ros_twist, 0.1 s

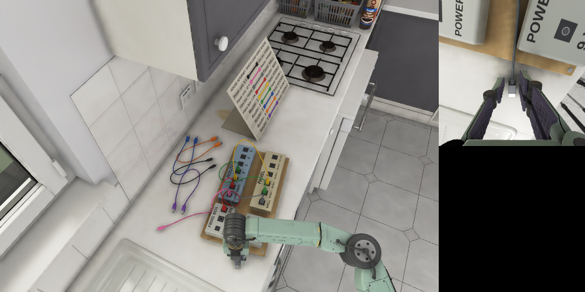R 765 -229 28, -1 1 -100, -97 -26 1, 26. Base. Camera 626 153 1197, 25 -57 -79, -94 -33 -6

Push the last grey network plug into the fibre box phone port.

twist: {linear: {x: 0.000, y: 0.000, z: 0.000}, angular: {x: 0.00, y: 0.00, z: 0.00}}
gripper: {position: 0.000}
cmd_vel: {linear: {x: 0.000, y: 0.000}, angular: {z: 0.00}}
